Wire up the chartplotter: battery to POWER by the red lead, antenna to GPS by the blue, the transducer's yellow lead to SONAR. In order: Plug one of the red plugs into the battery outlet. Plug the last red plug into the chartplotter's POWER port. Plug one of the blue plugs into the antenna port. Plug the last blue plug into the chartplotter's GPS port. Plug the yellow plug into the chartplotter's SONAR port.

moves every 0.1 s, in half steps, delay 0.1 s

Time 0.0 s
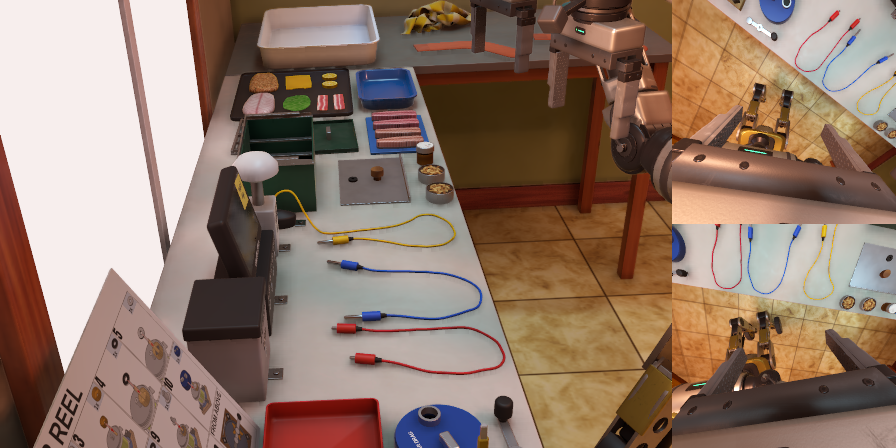C529 R560597553500600500460500592110e607577595 L575595483500600500460500592110e631570449

hold
B505500500
B519500499
B533500498
B541500497
B536500497
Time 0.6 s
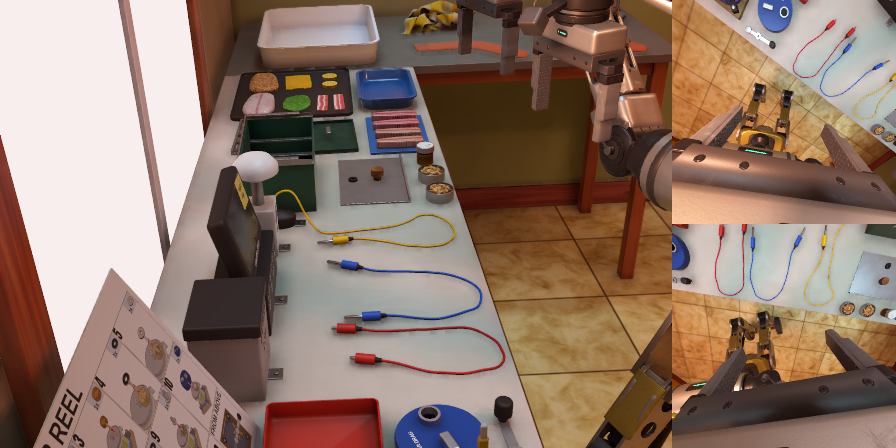C529 R547597548500600500461500592110e597577591 L561595478500600500461500592110e620570445

B522500498
hold
hold
hold
hold
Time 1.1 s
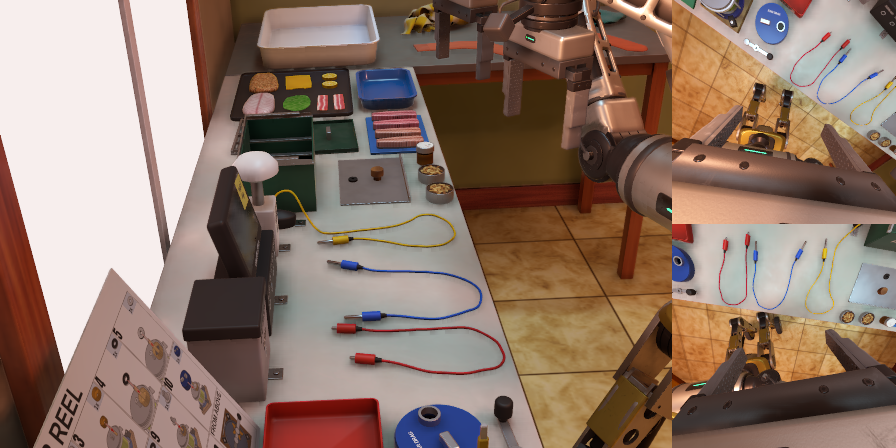C529 R545597547500600500461500592110e592577589 L559595477500600500461500592110e615570443

hold
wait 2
R499500501
R498502507500504500500
R498506518499508501500
R496510534497514503500
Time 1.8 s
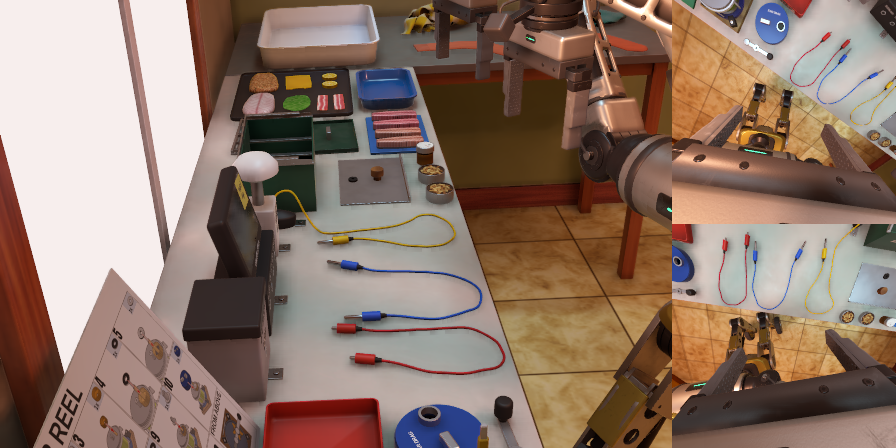C529 R544597548500600500463500593110e592577590 L559595477500600500461500592110e615570443

R492514545497520503500
R492520553494524503500e517526533
R492526562494528503500
R490536569493532501500
R490546572492534500500
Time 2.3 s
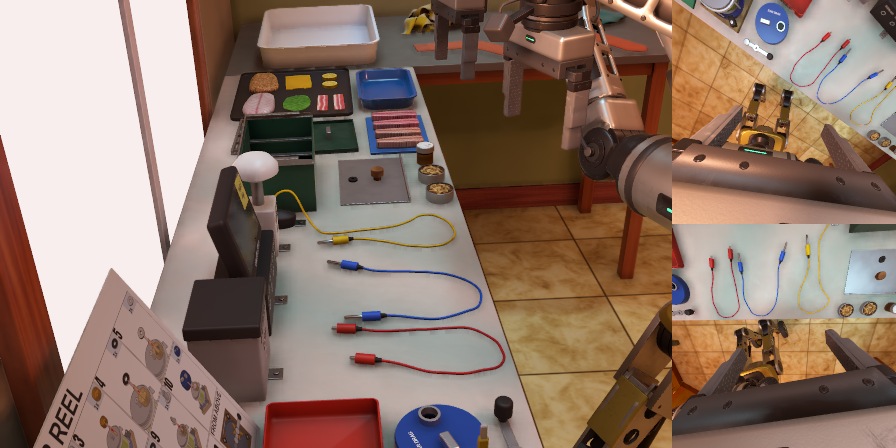C529 R542603562497600496483504598110e596586600 L559595477500600500461500592110e615570443

R488558570492534500500
R486568564493534498500
R483578556493532495500
R481586544492530494500
R477590529492526494500e484580533
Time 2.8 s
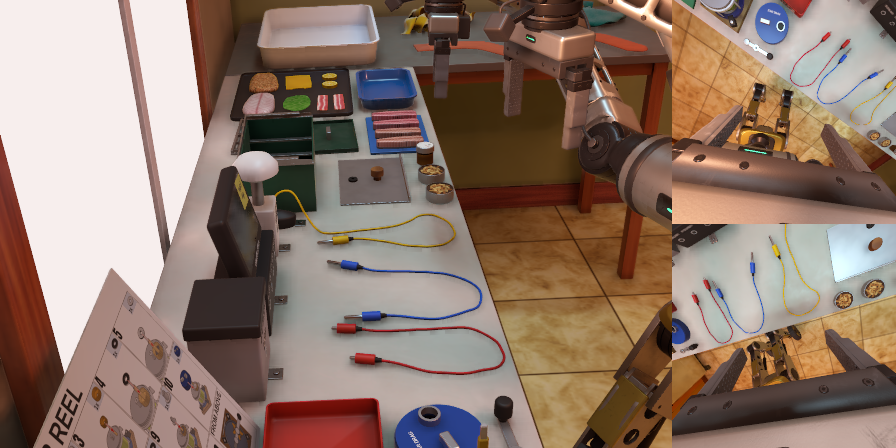C529 R538621579497599488514512598110e596604613 L559595477500600500461500592110e615570443

R474592510495524494500e472582526
R469592490497520494500e461582517
R464588473502514496500e449578506
R462580456504508499500e439570496
R462570440506506503500e437562490
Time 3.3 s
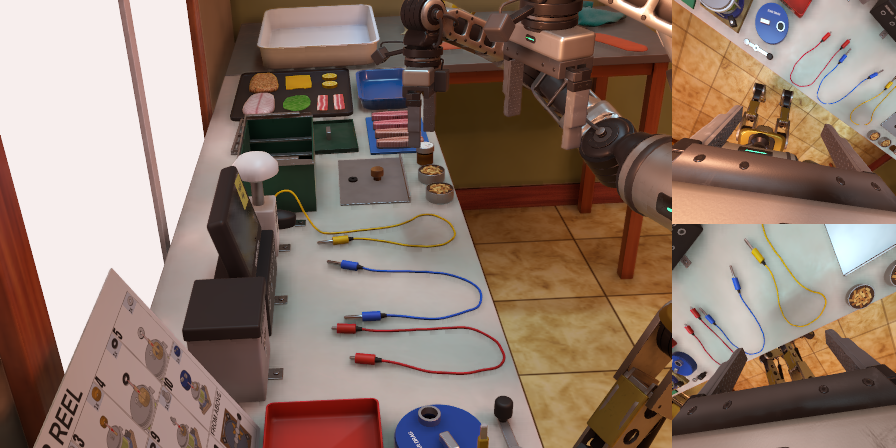C529 R529647576499599486532514594110e585625616 L559595477500600500461500592110e615570443

R462558429508502506500e432550479
R461544422511500509500e429538470
R464532416511498512500e429524464 Le501498499
R468518415512496516500e432514462
R471506415515494522500e437500458 Le501500499
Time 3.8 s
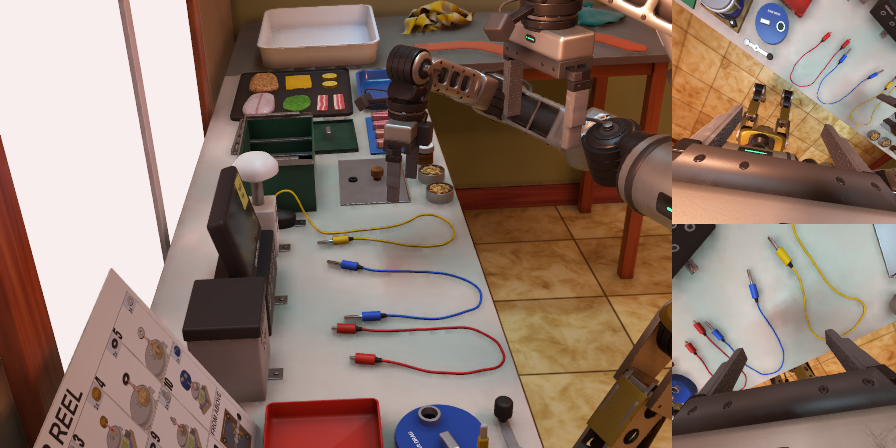C529 R520657555489599496531508595110e566635608 L559595477500600500461500592110e615570443

R475502420513494523500e442490458 Le500502500
R479492427512494525500e451482458 Le499504501
R485488433512496525500e455478457
R487484441512496525500e463476463
R488484449510494523500e469474463
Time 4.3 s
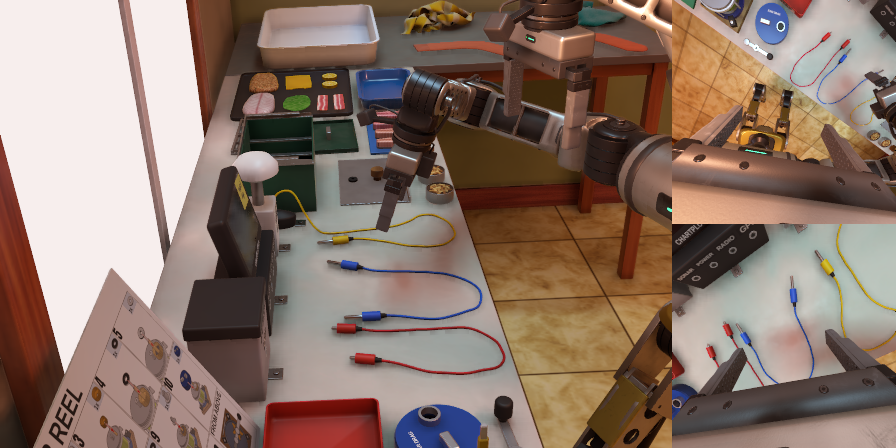C529 R515656537470595506526503596110e553630596 L559595477500600500461500592110e615570443

R492484456509496522500e476470468
R495484464506496519500e483476475
R497486473505496514500e488480481
R497490481504498510500e492482485
R498494489502500509500
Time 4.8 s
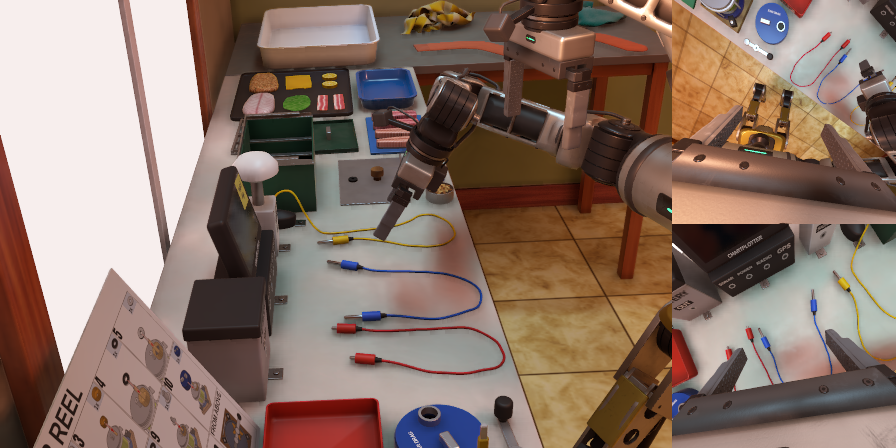C529 R513652527454588511522500597110e549624590 L559595477500600500461500592110e615570443

R500498494
hold
hold
R499508484500498500460
R499520463500498500460
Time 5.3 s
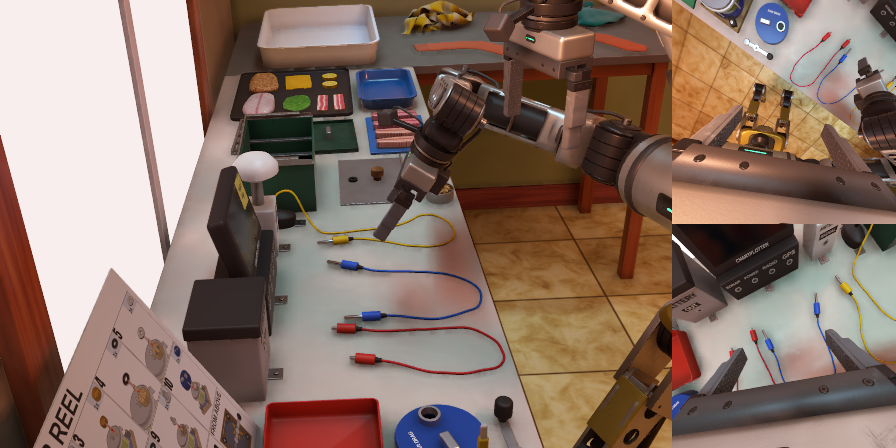C529 R513651526451586511522500597110e548623588 L559595477500600500461500592110e615570443

R498534439500496500460
R498542421500494500460
R498546412499494499465
R498548409499494499500
R498550409500494500500
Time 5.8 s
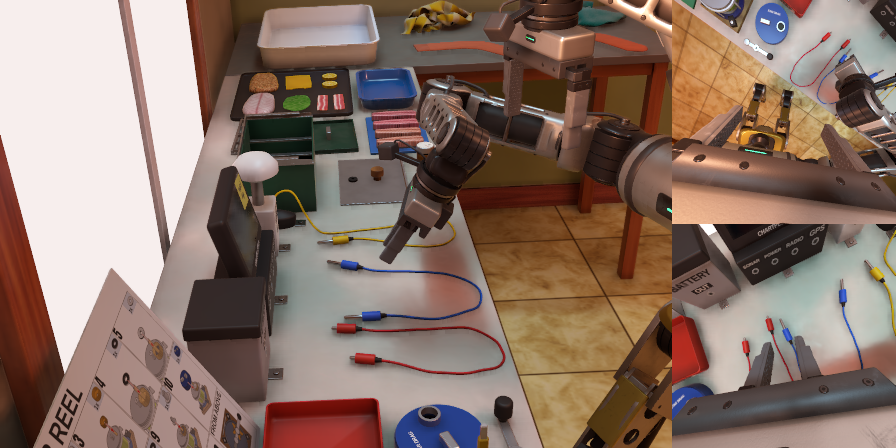C529 R513661507451587509518500598031e539625572 L559595477500600500461500592110e615570443

R497550411500494500500
R492554418
R488556430499496501500
R485550457499496501500
R482538484
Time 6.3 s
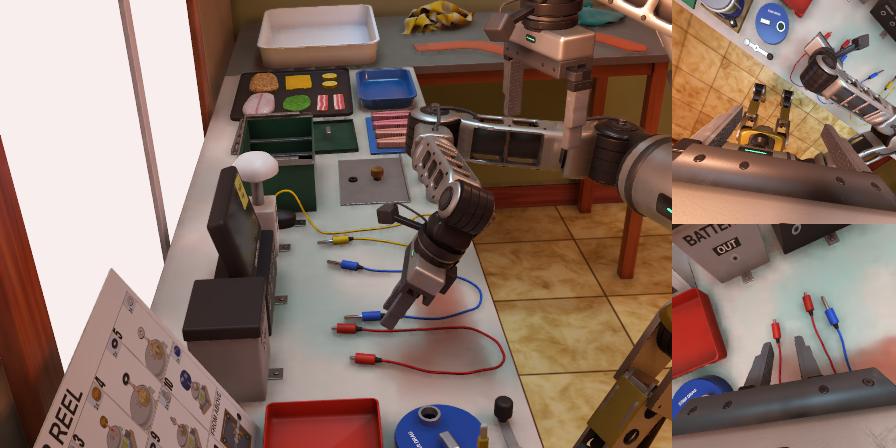C529 R511676486451587507514500599031e534631554 L559595477500600500461500592110e615570443

R487524498
R493512501
R499502501
hold
hold
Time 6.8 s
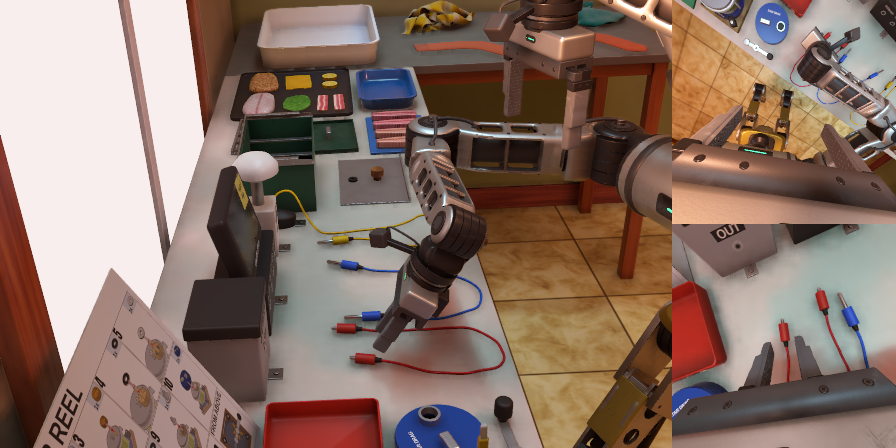C529 R509680485451587507514500599031e534632554 L559595477500600500461500592110e615570443

hold
R493514501500504500500
R484528504500508500500
R480536505500508500500
R481536503
R484530504500502500500
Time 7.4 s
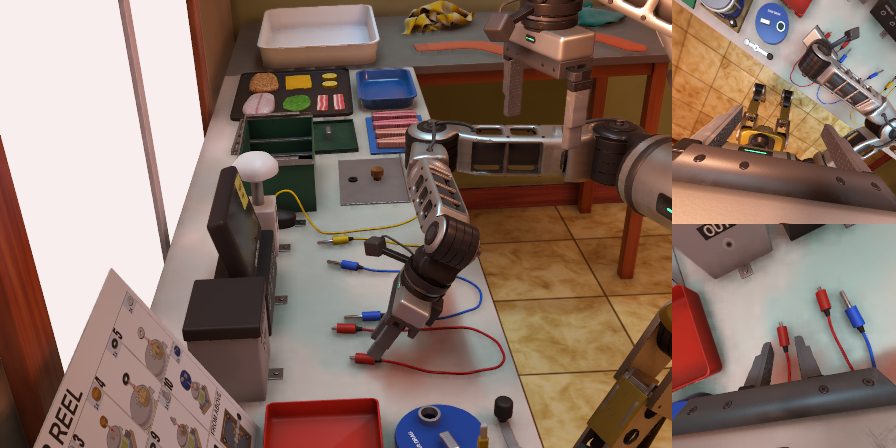C529 R505687486451587509518500598031e534635553 L559595477500600500461500592110e615570443

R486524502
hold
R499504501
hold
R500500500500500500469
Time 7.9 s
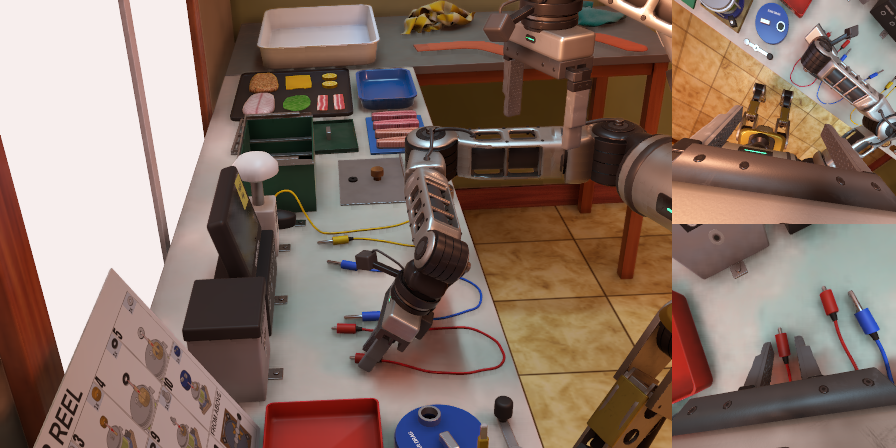C529 R503690487451587509519500598031e534637553 L559595477500600500461500592110e615570443

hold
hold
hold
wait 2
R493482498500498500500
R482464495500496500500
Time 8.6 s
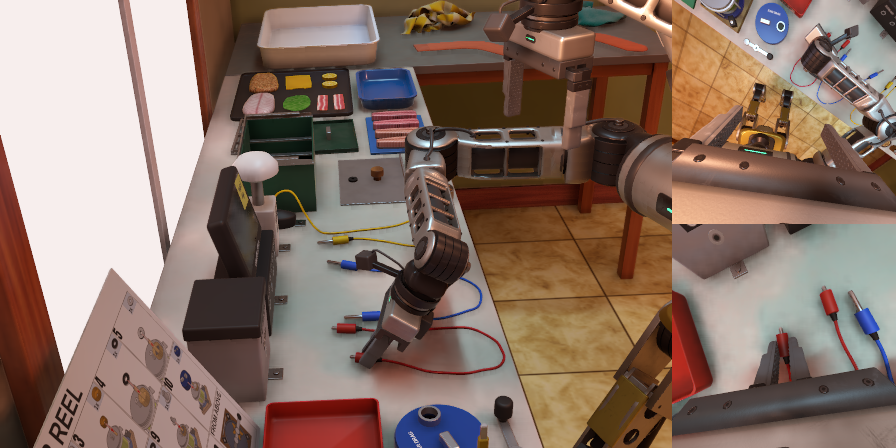C529 R503689486451587509518500598015e534636553 L559595477500600500461500592110e615570443

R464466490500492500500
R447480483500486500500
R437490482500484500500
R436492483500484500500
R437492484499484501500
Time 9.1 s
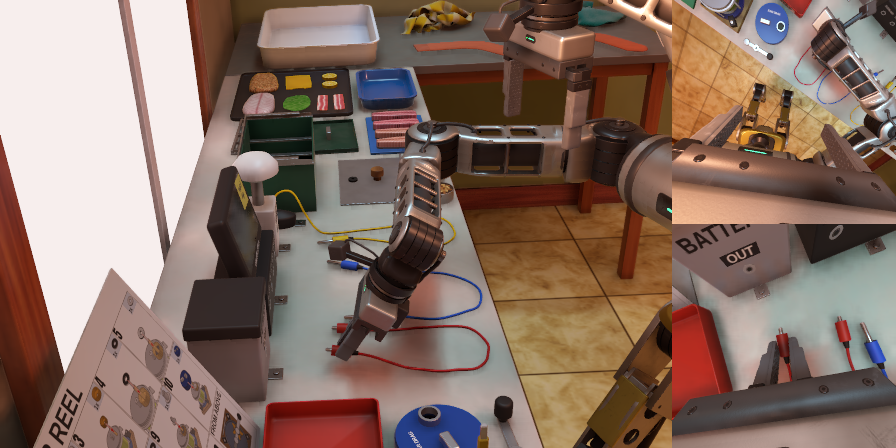C529 R491684483451587504508500600015e533634551 L559595477500600500461500592110e615570443

R438490483499486501500
R452492487500488503500
R469496490501492501500
R485498495500496500500
hold
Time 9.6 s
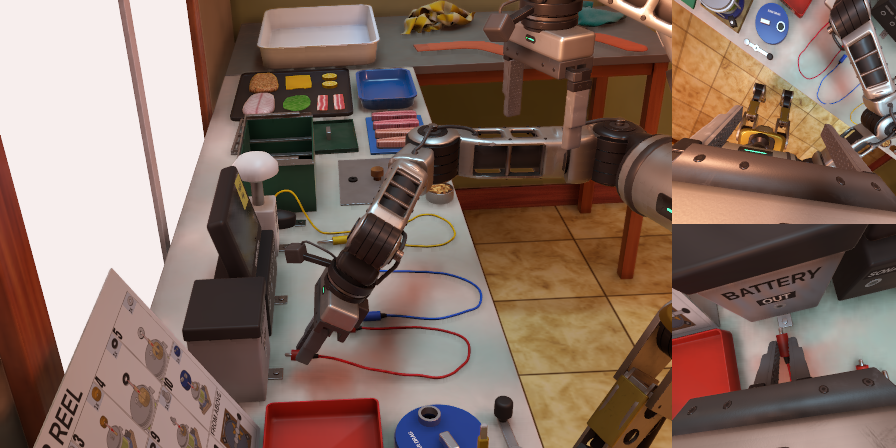C529 R478682479450587499498500600014e533633547 L559595477500600500461500592110e615570443

R499500501
hold
hold
R500500500
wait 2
R494496503500500494500
R490494507501498489500
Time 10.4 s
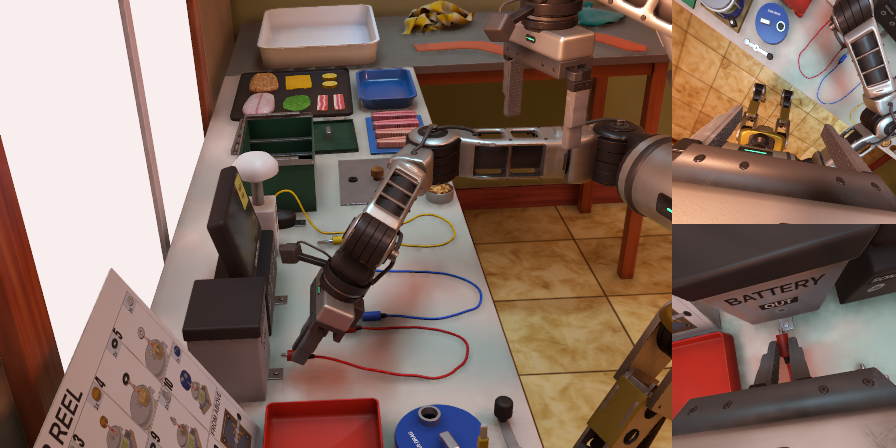C529 R478682480452588499498500600014e533633546 L559595477500600500461500592110e615570443

R488492508501498486500
R490494507501500489500
R487496504
R483500502
R483500502
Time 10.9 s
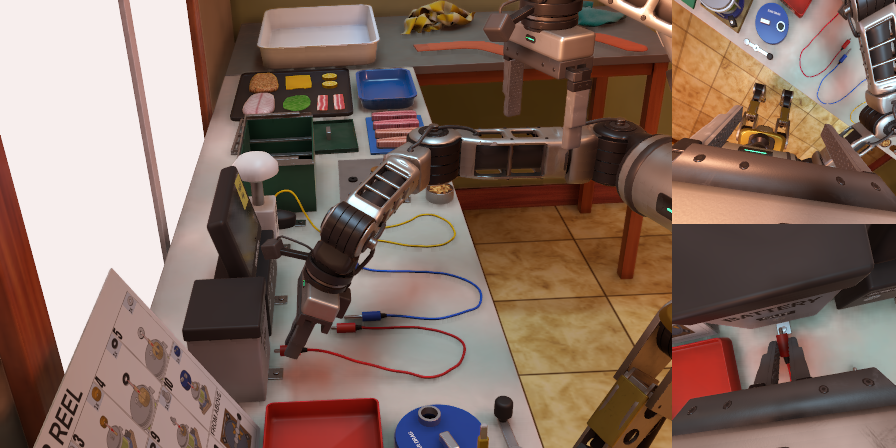C529 R475680481459591499497500600014e533633544 L559595477500600500461500592110e615570443

R484500501
R486500499
R484500501
R481500503500500503500
R477500505
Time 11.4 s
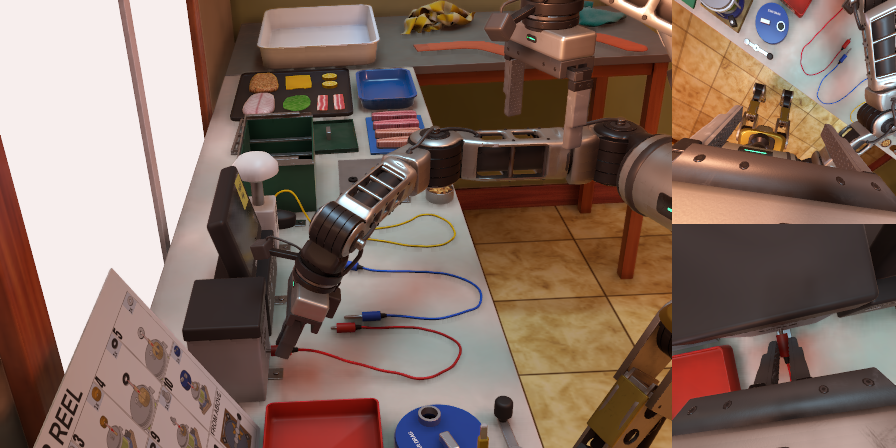C529 R472680481460592499497500600014e533633542 L559595477500600500461500592110e615570443

R470500506
R467500506
R469500507
R469500507
hold
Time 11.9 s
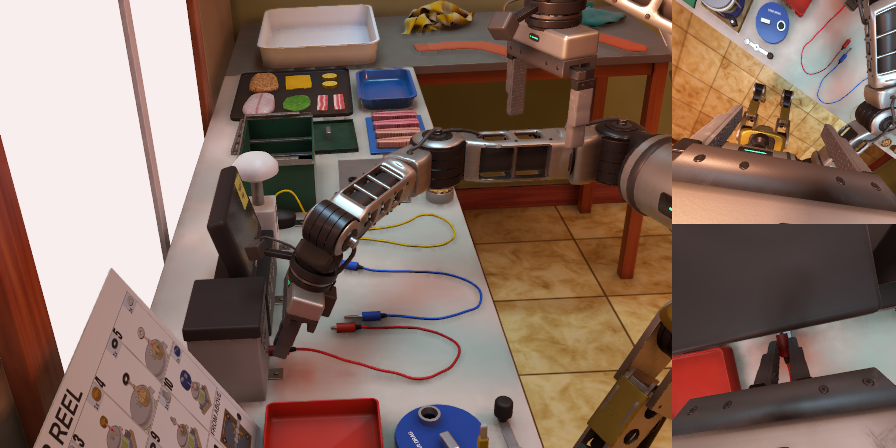C529 R471680481462592499497499600014e534633540 L560595477500600500461500592110e615570443

hold
R463500510498502513500
R457500512
R456500514
R456500514
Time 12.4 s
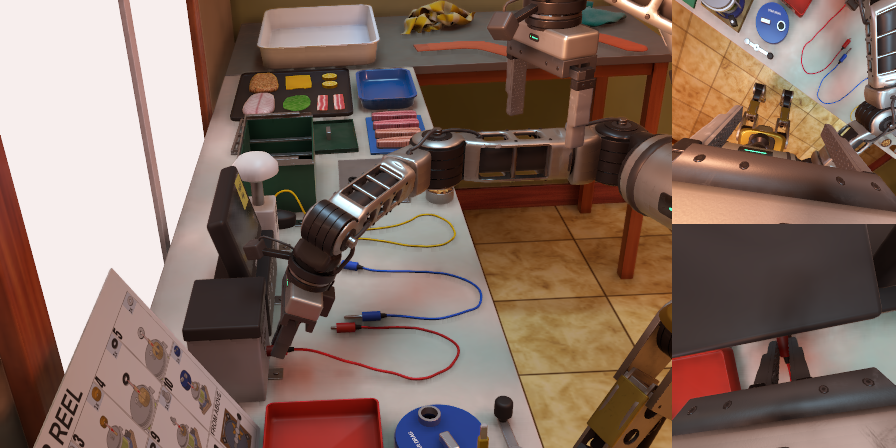C529 R470680481461592498496500600014e533633540 L560595477500600500461500592110e615570443

hold
hold
hold
R473500509500500508500
R487500504500500503500
R496500501500500500500
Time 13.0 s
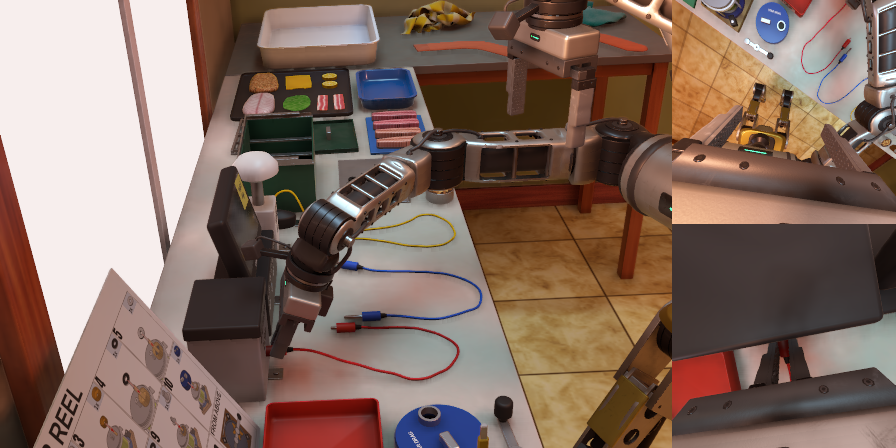C529 R470680481462593498496500600014e533633540 L559595477500600500461500592110e615570443

R503500500
R503500500
hold
hold
R500500500
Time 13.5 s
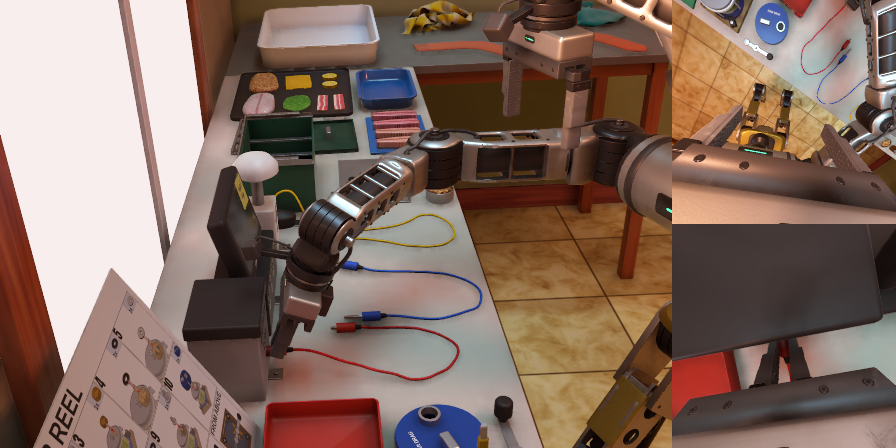C529 R470680481462592498496500600014e533633541 L559595477500600500461500592110e615570443

R499500499500500500516
hold
R500500500
hold
R501496501
R508478500
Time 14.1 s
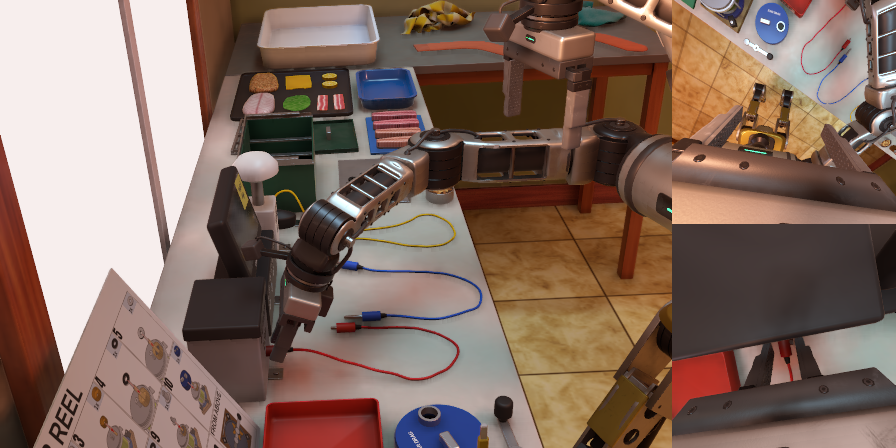C529 R470680481462592498496500600030e533633540 L559595477500600500461500592110e615570443

R520460504
R539458516500500503500
R555470534500502506500
R566492551501504507500
R571510560500504508500
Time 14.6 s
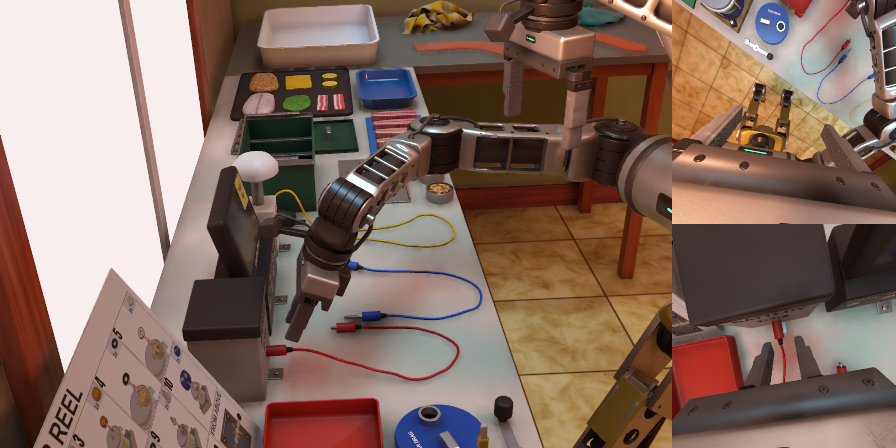C529 R479672486459591498497500600030e534629554 L559595477500600500461500592110e615570443

R575520564500504508500
R575522564500504508500
R568520560501504507500
R560518551501504507500
R541512536501504504500
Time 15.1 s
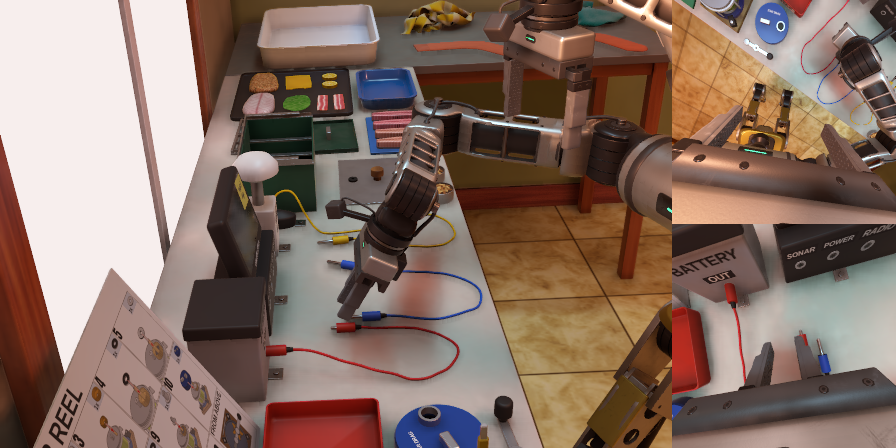C529 R498677502451587500500500600030e539632574 L559595477500600500461500592110e615570443

R523508519501502501500
R510504508
R504504504500500500500
hold
R501500501
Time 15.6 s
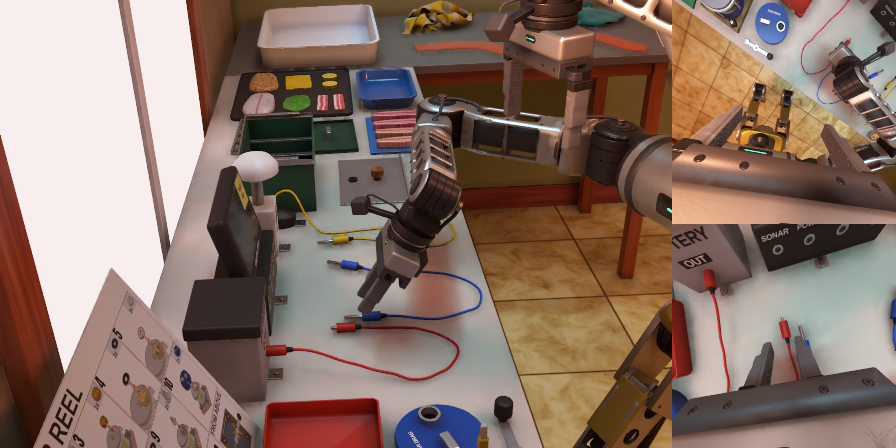C529 R503678506450586500501500600030e540632577 L559595477500600500461500592110e615570443

hold
hold
R490518501500498500496
R479534500500496500500
R473544500500494500500
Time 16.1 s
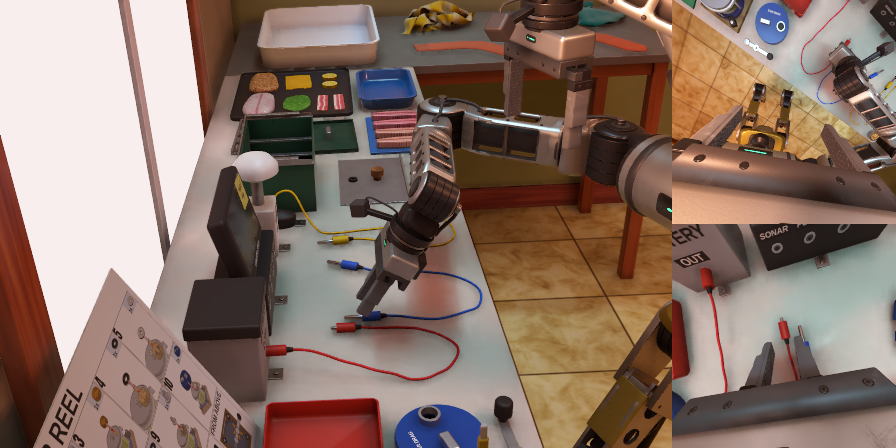C529 R500683506450587500499500600026e540634577 L559595477500600500461500592110e615570443

R475542499
R480538499500498500500
R486530499
R492514500
R497504500
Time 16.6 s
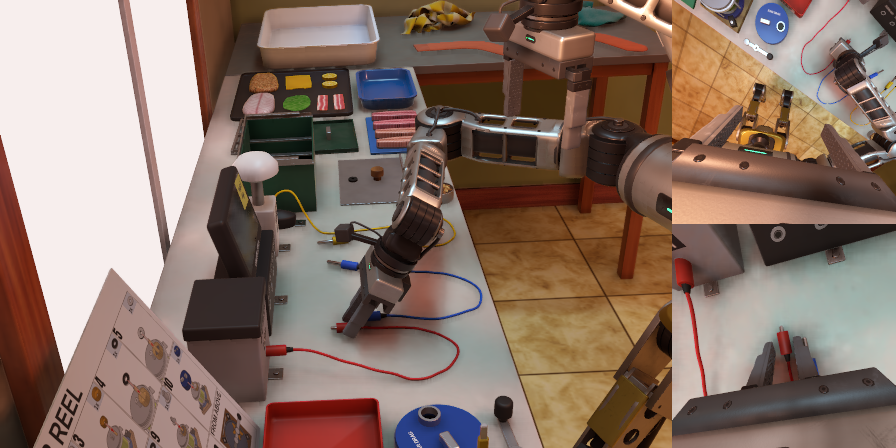C529 R496690506450587499498500600026e540637577 L559595477500600500461500592110e615570443

hold
R500500500500500500474
hold
hold
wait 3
R494480505
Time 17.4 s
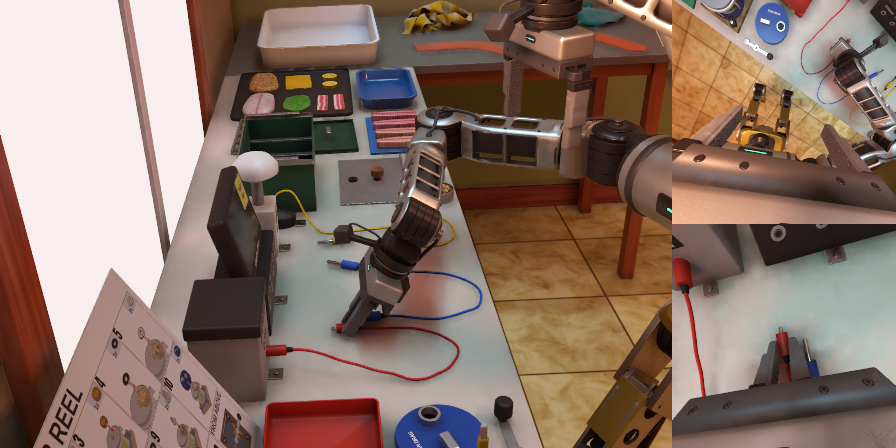C529 R496690506450587499498500600015e540637577 L559595477500600500461500592110e615570443

R488464511
R472466523
R460482534e509486516
R453490540
R453492540
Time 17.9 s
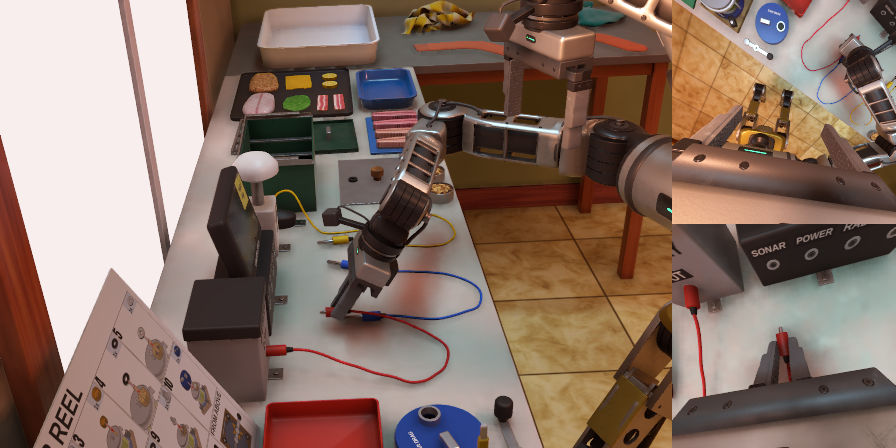C529 R489684512450587499498500600015e542634580 L559595477500600500461500592110e615570443

R452490539
R453492538
R465494530
R478496520
R488498511
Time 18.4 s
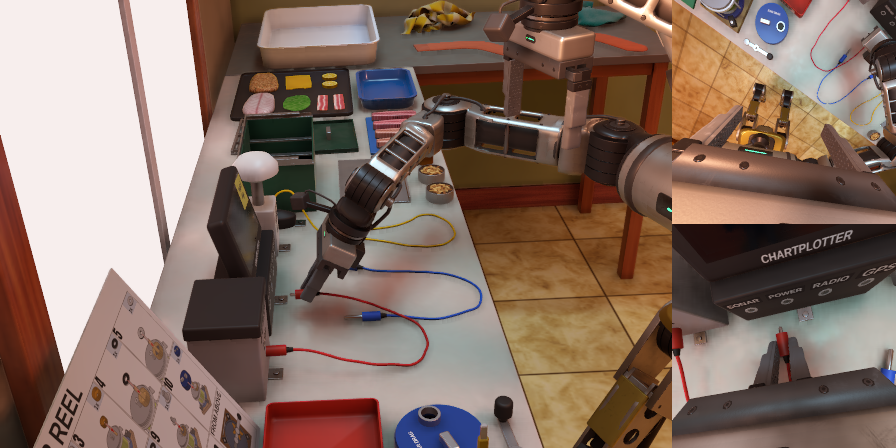C529 R478682521450587499498500600015e543634583 L559595477500600500461500592110e615570443

hold
R499500501
hold
hold
R491498505
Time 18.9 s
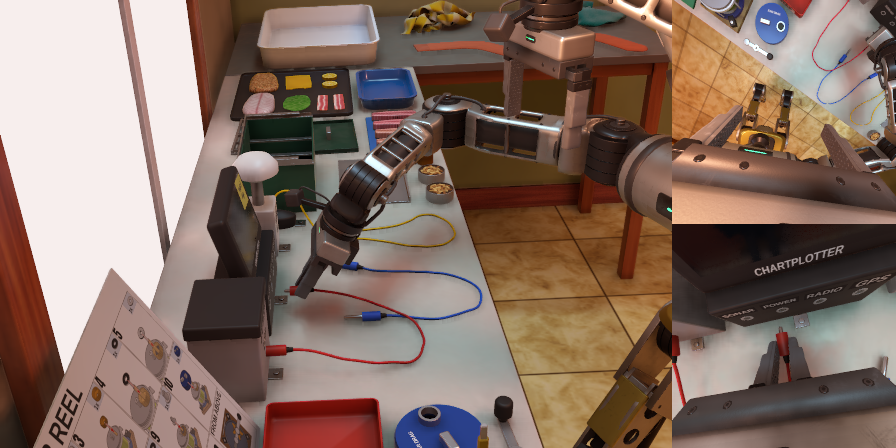C529 R477682522450587499498500600015e543634583 L559595477500600500461500592110e615570443

R481494512500498500500
R478494512
R481496506
R482498501
R482500501
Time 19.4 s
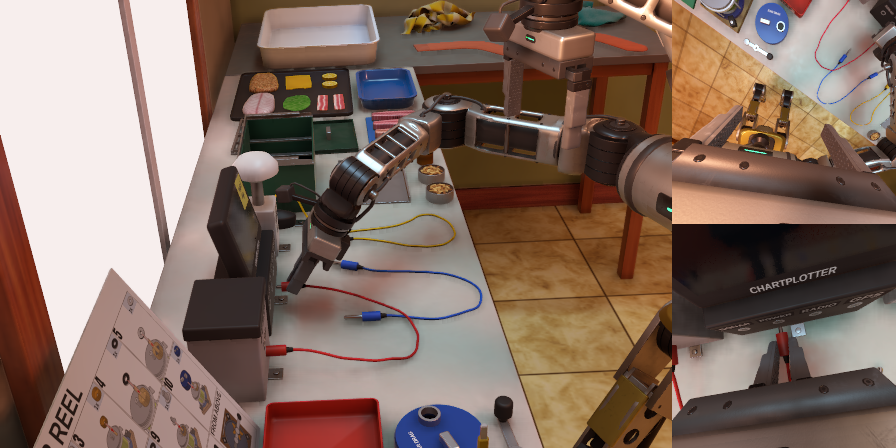C529 R473681524450587498497500600015e543634582 L559595477500600500461500592110e615570443

R483500502501500501500
R480500502500500503500
R476500503500502506500
R469500504
R464500505
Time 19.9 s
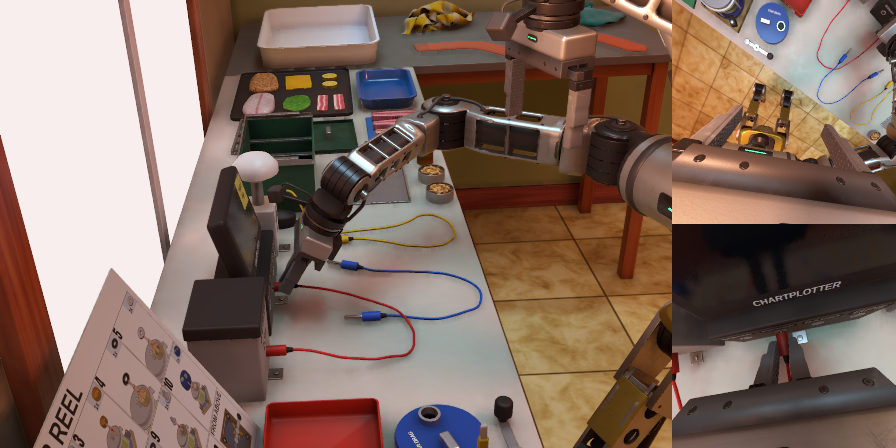C529 R470681524450587499497500600015e542634580 L559595477500600500461500592110e615570443

R463500507
R460500507500500508500
hold
hold
R474500505500500506500
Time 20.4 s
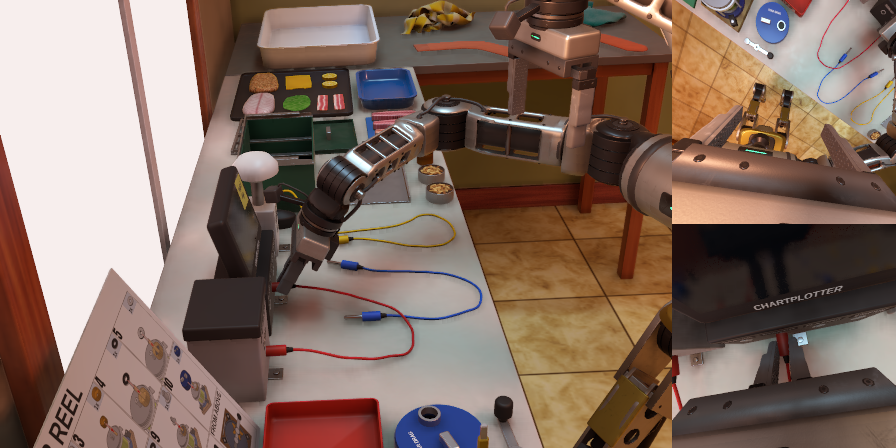C529 R469681524452587499497500600015e542634580 L560595477500600500461500592110e615570443

R489500502501500501500
R497500500
R503500500
R503500500499500501500
hold
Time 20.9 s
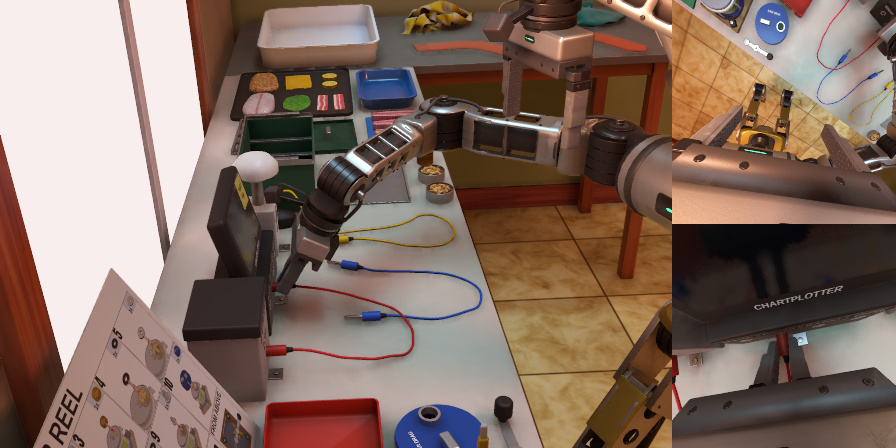C529 R469681524451587499497499600015e542634580 L558595477500600500461500592110e615570443

hold
R500500500
R499500499501500499515
hold
R500500500500500500500
hold
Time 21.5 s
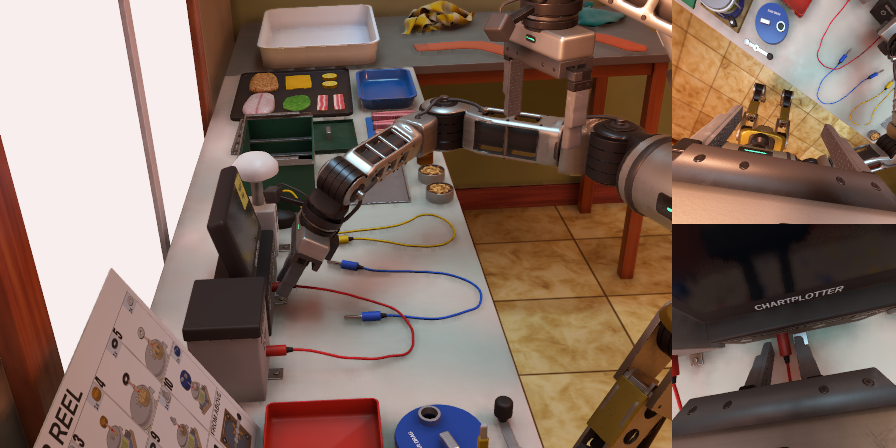C529 R469681523452587499497499600030e542634580 L559595477500600500461500592110e615570443

R501496501
R511480501
R524464502
R543462517500508500500
R558472537500516500500
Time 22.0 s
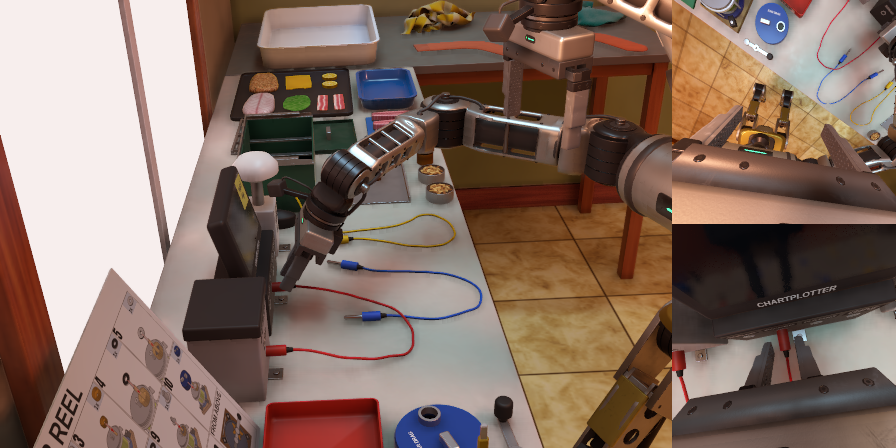C529 R474675525451587500499500600030e544632583 L559595477500600500461500592110e615570443

R568494557500524500500
R572512567499528501500
R575524570500530500500
R572524570500530500500
R568522565500528500500
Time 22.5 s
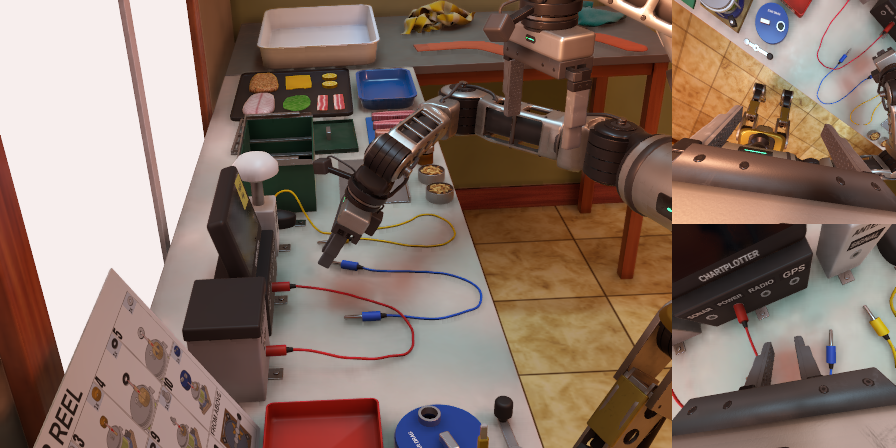C529 R491677540452587510520500598030e555633598 L559595477500600500461500592110e615570443

R561520558500524500500
R541514539500516500500
R522508521501510499500
R510504508
R504502504
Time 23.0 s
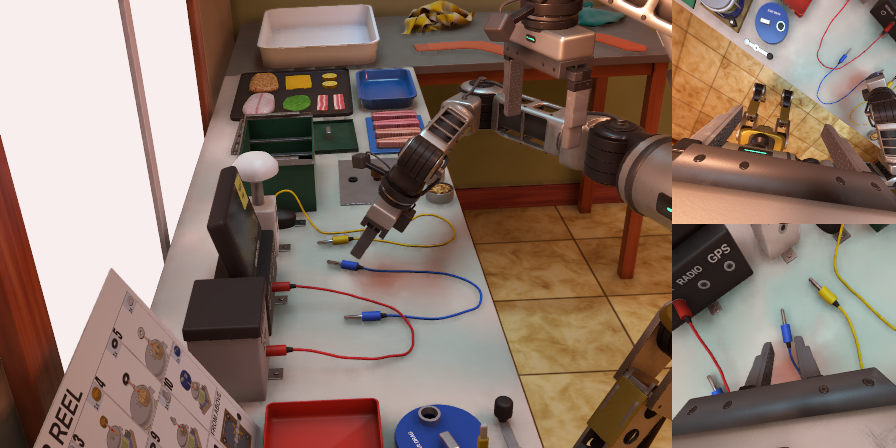C529 R503680551453587518536500593030e562634605 L559595477500600500461500592110e615570443

R503500503500500500500
hold
hold
hold
R491514502500502500500
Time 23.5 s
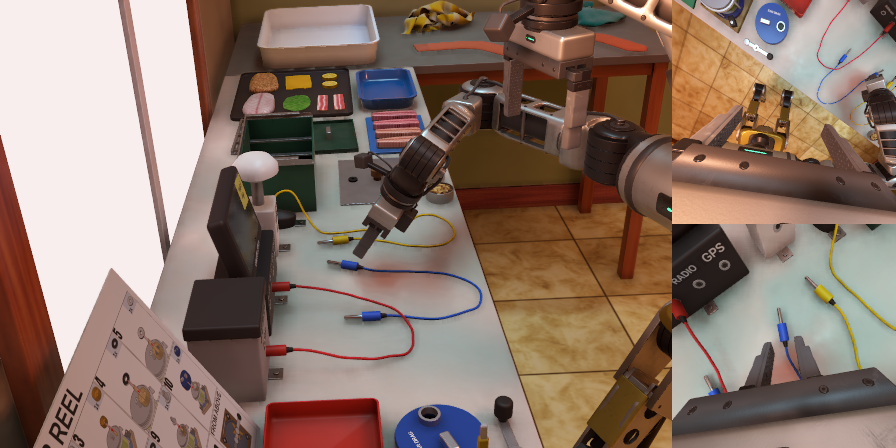C529 R503680551453587518536500593030e563634605 L559595477500600500461500592110e615570443

R484528506500504500500
R483536508
R483536508
R484530506
R487524504
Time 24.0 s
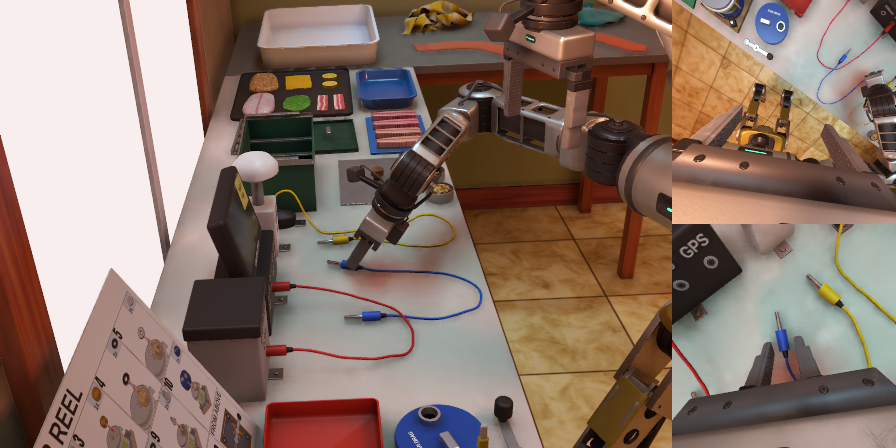C529 R499689553454587519538500593030e562636604 L559595477500600500461500592110e615570443

R494514503
R499504501
hold
R500500500500500500470
hold
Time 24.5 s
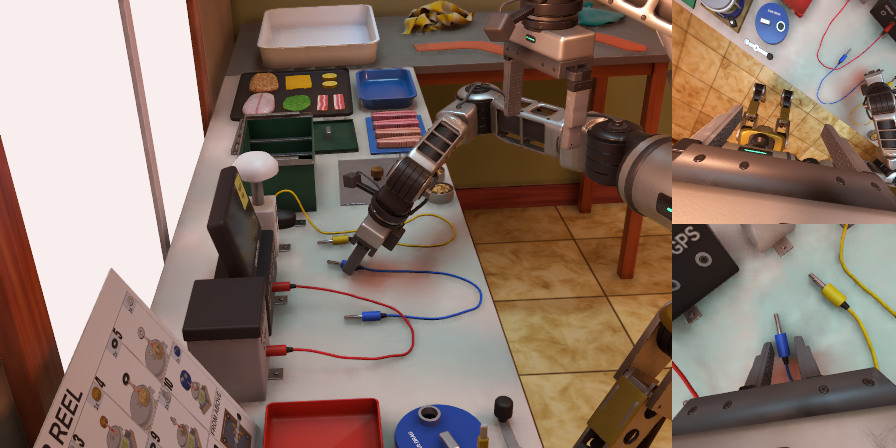C529 R498690553454587519538500593025e562636604 L559595477500600500461500592110e615570443

hold
hold
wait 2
R494480505500496500500
R485462514500492500500
R472466528500482500500
